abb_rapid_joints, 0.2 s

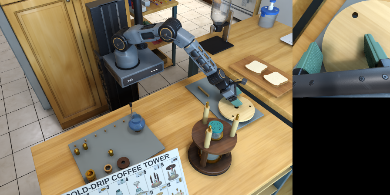R joints -31 62 73 84 11 86, 627 386 925, 49 51 -71, 72 -69 -1, 78. Torso joints 592. Base. Camera 1201 -455 1837, -65 32 -69, 50 86 -7
MoveAbsJ [-31.4,62.0,73.0,84.0,10.5,85.8], vmax, fine, tool0;
g_MoveTo 78.3;
Set_torso [591.8];
Set_base [0.0,0.0,0.0];

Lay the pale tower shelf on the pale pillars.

MoveAbsJ [-31.4,60.9,73.5,81.3,10.5,88.4], vmax, fine, tool0;
g_MoveTo 68.5;
